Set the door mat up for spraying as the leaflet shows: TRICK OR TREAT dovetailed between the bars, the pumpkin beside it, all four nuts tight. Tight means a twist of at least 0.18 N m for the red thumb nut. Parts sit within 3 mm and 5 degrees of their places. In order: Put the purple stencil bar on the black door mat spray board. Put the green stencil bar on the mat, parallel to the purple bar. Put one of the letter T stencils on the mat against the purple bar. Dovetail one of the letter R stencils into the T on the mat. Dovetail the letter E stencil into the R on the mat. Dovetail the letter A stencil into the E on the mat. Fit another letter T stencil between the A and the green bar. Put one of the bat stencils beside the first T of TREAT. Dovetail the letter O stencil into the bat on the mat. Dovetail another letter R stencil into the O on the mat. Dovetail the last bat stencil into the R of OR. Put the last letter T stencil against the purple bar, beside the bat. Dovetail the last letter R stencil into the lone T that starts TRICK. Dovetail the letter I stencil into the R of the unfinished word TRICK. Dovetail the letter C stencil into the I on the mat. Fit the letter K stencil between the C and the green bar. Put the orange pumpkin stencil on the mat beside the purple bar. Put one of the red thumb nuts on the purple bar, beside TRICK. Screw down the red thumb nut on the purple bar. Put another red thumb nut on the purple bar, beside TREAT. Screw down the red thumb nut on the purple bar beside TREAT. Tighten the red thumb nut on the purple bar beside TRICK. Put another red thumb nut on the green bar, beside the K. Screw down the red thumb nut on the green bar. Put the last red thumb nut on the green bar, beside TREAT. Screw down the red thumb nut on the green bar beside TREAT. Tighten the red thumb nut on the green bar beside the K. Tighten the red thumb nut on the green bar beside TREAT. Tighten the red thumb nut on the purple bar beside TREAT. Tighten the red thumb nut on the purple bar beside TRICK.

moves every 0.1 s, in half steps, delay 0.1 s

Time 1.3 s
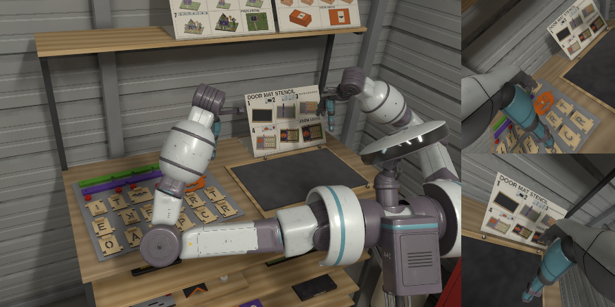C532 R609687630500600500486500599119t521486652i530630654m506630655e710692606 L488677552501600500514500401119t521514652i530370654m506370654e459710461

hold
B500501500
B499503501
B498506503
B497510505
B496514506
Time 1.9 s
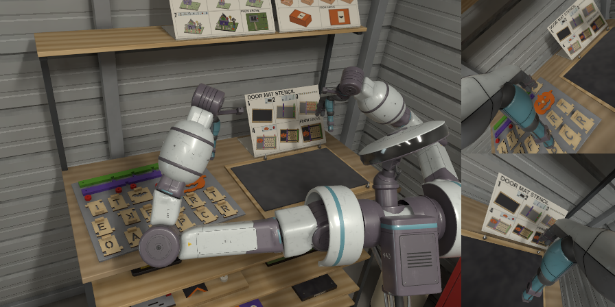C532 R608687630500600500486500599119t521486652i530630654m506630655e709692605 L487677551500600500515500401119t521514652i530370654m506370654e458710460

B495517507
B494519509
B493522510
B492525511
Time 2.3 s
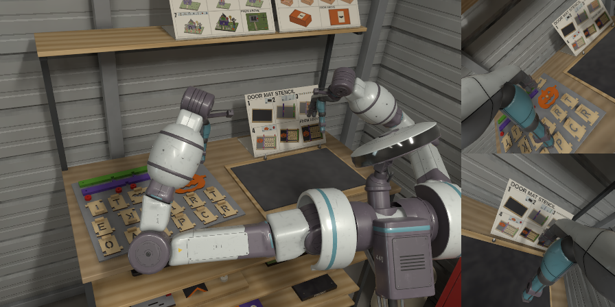C532 R595687625500600500483500599119t521486652i530630654m506630655e695692603 L477677544501600500517500401119t521514652i530370654m506370654e449710450

B491527512
B490529513
B490532514
B489534515
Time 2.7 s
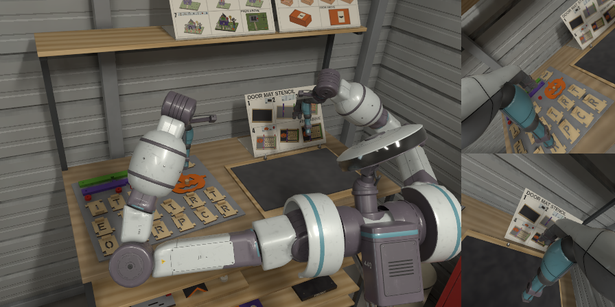C532 R580687619500600500480500598119t521486652i530630654m506630655e683692601 L464677534501600500520500402119t521514652i530370654m506370654e441710441

B488535516
B488536517
B488537517
B488538517
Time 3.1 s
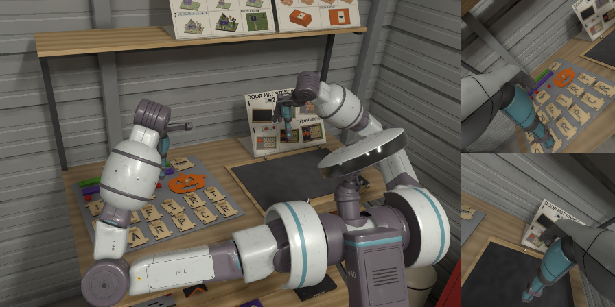C532 R558687609500600500476500597119t521486652i530630654m506630655e661692596 L447677518501600500525500403119t521514652i530370654m506370654e428710424

B488539517
B487540518
B487540518
B487539517
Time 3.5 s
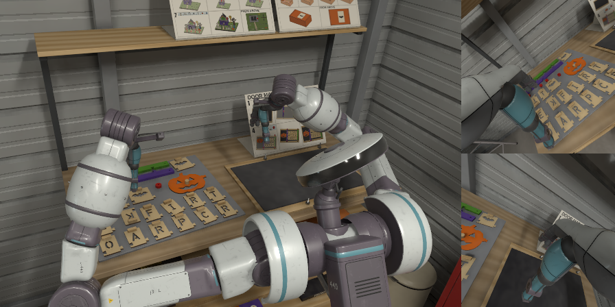C532 R534687597500600500471500596119t521486652i530630654m506630655e638692589 L428677500501600500530500405119t521514652i530370654m506370654e414710405

B488538517
B488537517
B488536516
B488535515
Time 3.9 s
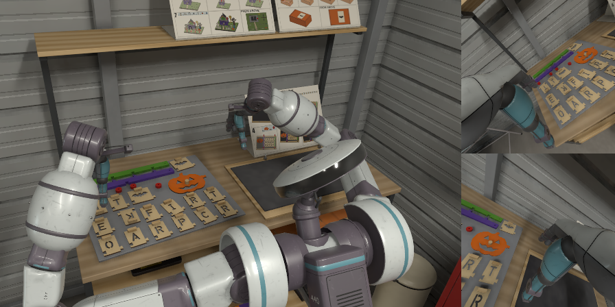C532 R511687584500600500466500594119t521486652i530630654m506630655e615692581 L410677481501600500535500406119t521514652i530370654m506370654e401710386

B489533515
B490531515
B491530513
B492527512
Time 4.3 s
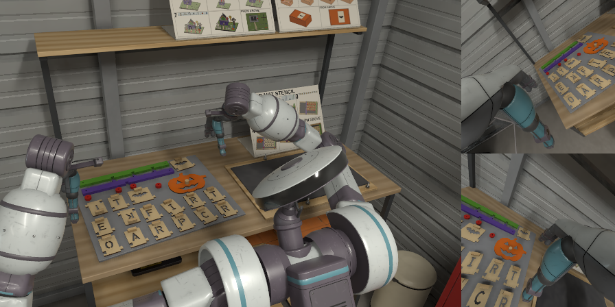C532 R492687571500600500461500592119t521486652i530630654m506630655e596692573 L395677464501600500539500408119t521514652i530370654m506370654e391710369

B492524511
B493522510
B494519508
B495516507
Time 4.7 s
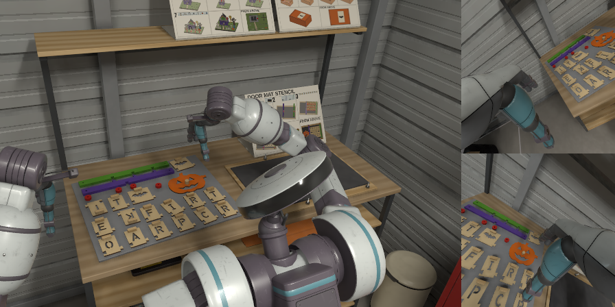C532 R478687561500600500458500591119t521486652i530630654m506630655e582692567 L385677451501600500542500409119t521514652i530370654m506370654e384710355

B496513506
B497510505
B498506503
B499503501
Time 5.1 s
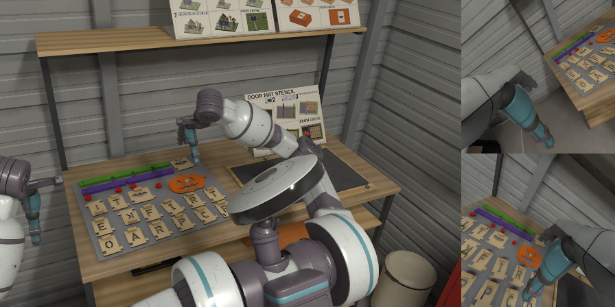C532 R470687555500600500457500590119t521486652i530630654m506630655e574692563 L380677444501600500544500410119t521514652i530370654m506370654e380710348

hold
hold
hold
hold
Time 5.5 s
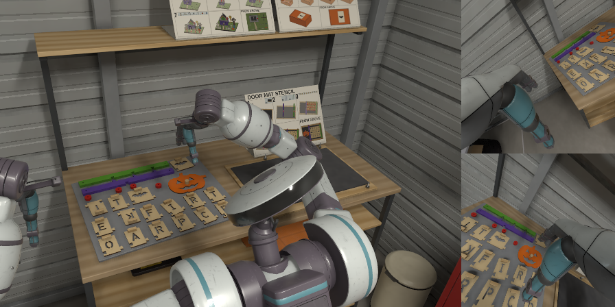C532 R470687555500600500457500590119t521486652i530630654m506630655e574692563 L379677443501600500544500410119t521514652i530370654m506370654e380710347

hold
Ri499500500m500497500
Ri497500500m500476497
Ri494500499m501442479
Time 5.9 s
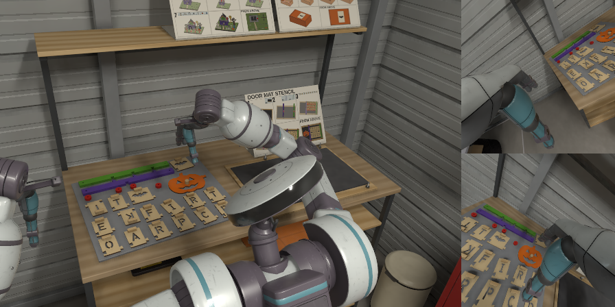C532 R470687555500600500456500590119t521486652i530630654m506630654e574692563 L379677443501600500544500410119t521514652i530370654m506370654e380710347

Ri493500499m502432450
Rm502453445
Rm502482461
hold
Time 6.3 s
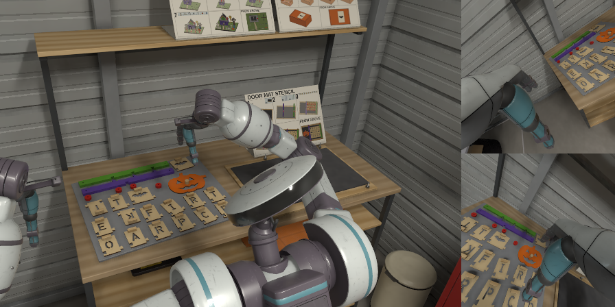C532 R470687555500600500456500590087t521486652i522629653m507558609e574692563 L379677443501600500544500410119t521514652i530370654m506370654e380710347

hold
hold
Rm500500499
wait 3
R496502500
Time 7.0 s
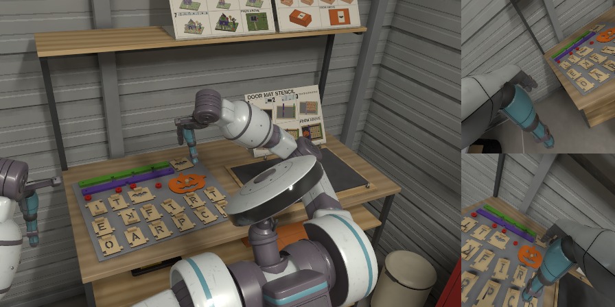C532 R470687555500600500456500590085t521486652i522629653m509555593e574692563 L379677443501600500544500410119t521514652i530370654m506370654e380710347

R486506499500498500500e497492499
R469514500e495480499
R456522501500496500500e493468497
R443530502500496500500e488462496
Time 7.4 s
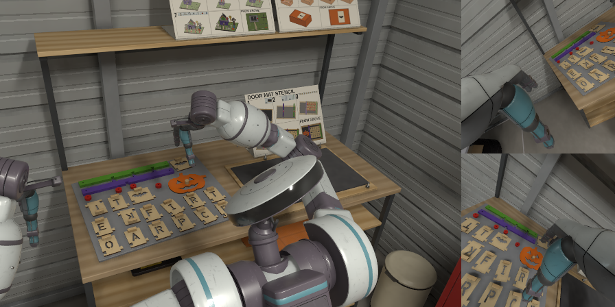C532 R465689555500600500455500589085t521486652i522629653m509555593e573690562 L379677443500600500544500410119t521514652i530370654m506370654e380710347

R434538507500496500500e485458495
R430546512500496500500e484454493
R434550519e488448491
R441550527e489442490
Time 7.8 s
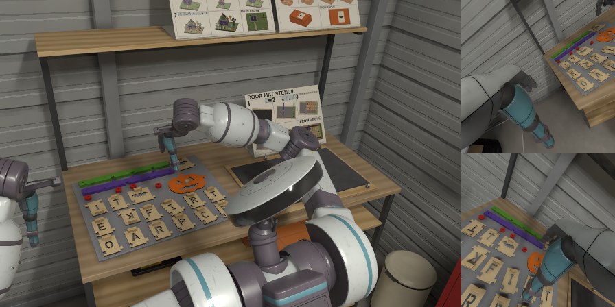C532 R451698557502600500453501588085t521486652i522629653m509555593e569681561 L379677443500600500544500410119t521514652i530370654m506370654e380710347

R451550535502500503500e495446489
R460544538502502503500e498452489
R470536539e495456489
R479528534503502505500e499466491
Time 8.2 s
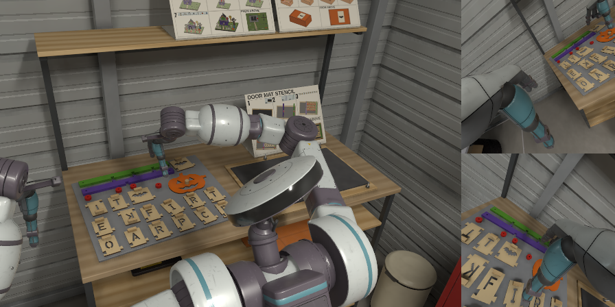C532 R441708564501600500453500589085t521486652i522629653m509555593e566670559 L379677443500600500544500410119t521514652i530370654m506370654e380710347

R487522529e499478494
R493510519502502503500e500484496
R498506508e501490497
Re502496499
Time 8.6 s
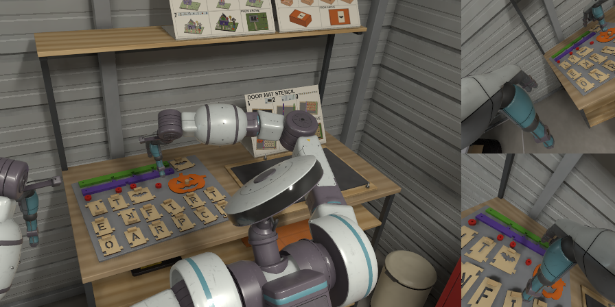C532 R438712570500600502455498589085t521486652i522629653m509555593e565664557 L379677443501600500544500410119t521514652i530370654m506370654e380710347

hold
hold
hold
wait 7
R485500507t500502501i499491502 L505500501500496500500
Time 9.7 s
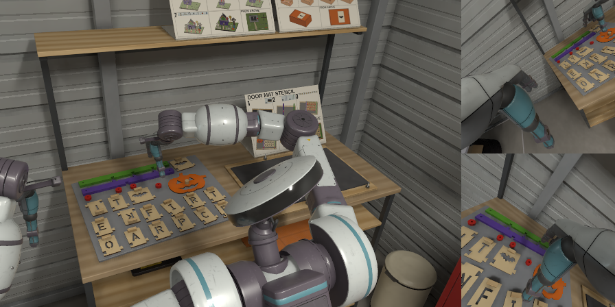C532 R438712570499600502455498589085t521486652i522629653m509555593e566663557 L379677443501600500544500410119t521514652i530370654m506370654e380710347

R467500515t500505501i500487502 L512500504500490500500
R444500527t500508501i500486501 L521500508500484500500
R423500535501498502500t500511501i500488500 L528502511500478500500
R410502541t500512501i500490500e420506481 L532502513500476500500
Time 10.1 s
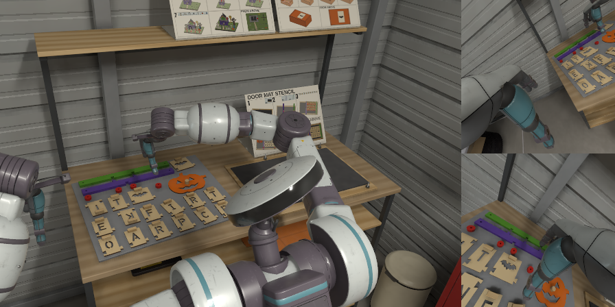C532 R429712574500600502455498589073t521491653i522615654m509555593e559664556 L383677444500600500552500415119t521514652i530370654m506370654e379708347

R405502544504498502500i500490498 L531500512500476500500
R402502546t500505498i501489492 L524500509500482500500
R405512544t500506499i502490487 L516502507500490500500
R423536535504498502500t500508500i503491484 L507502503500496500500
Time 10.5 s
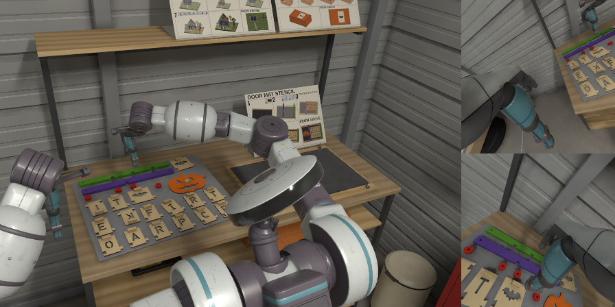C532 R409712584499600502453498588053t522503653i522600649m509555593e540667551 L389677447500600500565500424119t521514652i530370654m506370654e379702348

R446562523t500508498i502491488e454534486 L502500499500498500500
R473578514t501510492i501495494e482534497
R493584504t502512484i500496498 L503498501
R501588502t502511482i500496500
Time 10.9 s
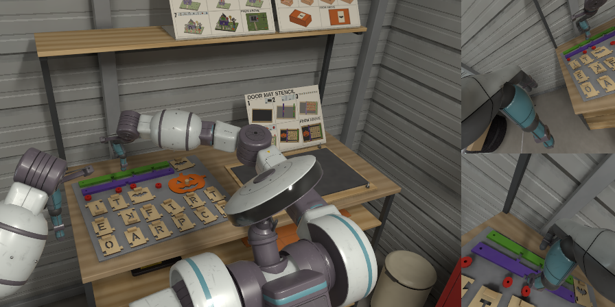C532 R399728588499600503453497588034t523518646i525590635m509555593e527677547 L389677447500600500566500425119t521514652i530370654m506370654e379701348

R500584500t501510487
R500566500t499504498i500499500e501532506
R500544500501500502500t500502502i501495499m500500498e502514503
R500520500t500497500i500499500m500499500e501506502
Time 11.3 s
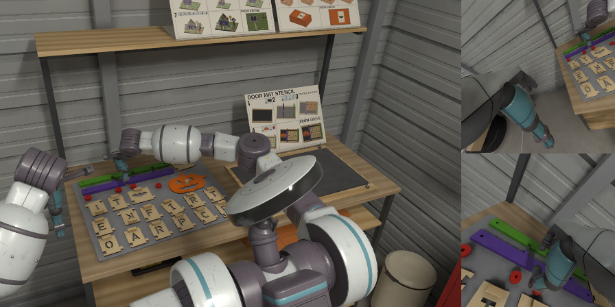C532 R399742589498600504453496588024t523526636i525586635m509555592e528683549 L389677447500600500566500425119t521514652i530370654m506370654e379700348

Rt501501497i500501500
Rm500500501
Rt500503499
R500498500i500498500
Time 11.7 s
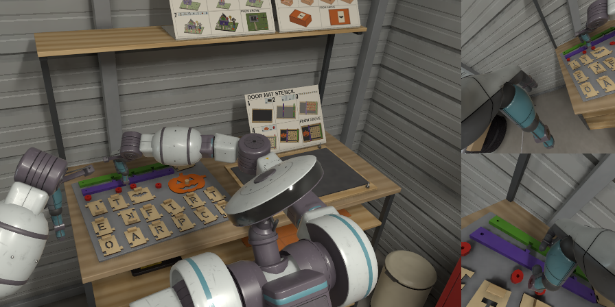C532 R399743588498600504453495588023t524527633i525587635m509554593e528684549 L389677447500600500566500425119t521514652i530370654m506370654e379700348

R505486501t500506499i501493498m500500497
R513474506t500501500i500500501m499500500
R540476520t500501500i500502500m500500501 L500500500
R565490533i499504501e562490528
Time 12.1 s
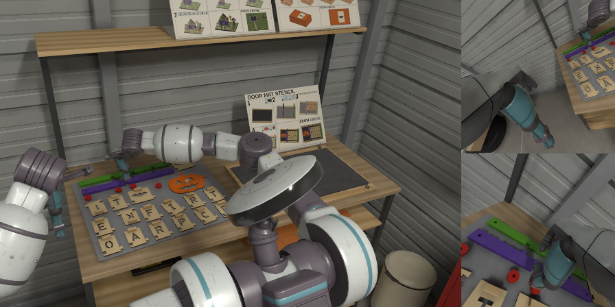C532 R403739590498600504453495588019t524530633i525585635m508554592e532682551 L389677447500600500566500425119t521514652i530370654m506370654e379700348

R576508540e573496531
R570522534500500500500
R543532521
R516534507
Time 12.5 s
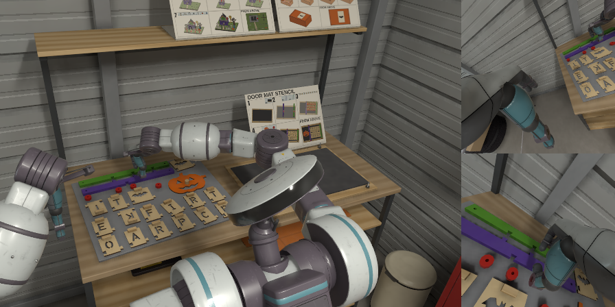C532 R417742597497600505453494588020t524530633i525586635m509554593e544682555 L389677447500600500566500425119t521514652i530370654m506370654e379701348

R501522502
hold
R500500500
hold
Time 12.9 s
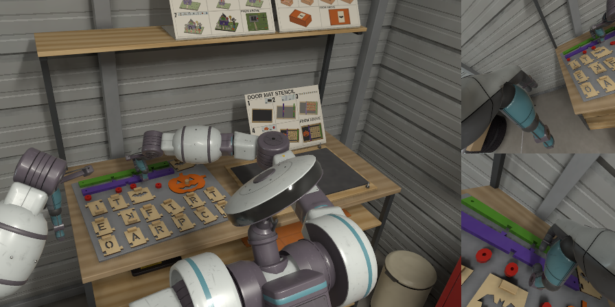C532 R417746597498600505453495588020t524530633i525586635m509554593e546685556 L389677447500600500566500425119t521514652i530370654m506370654e379701348

hold
hold
R497484499
R492468495
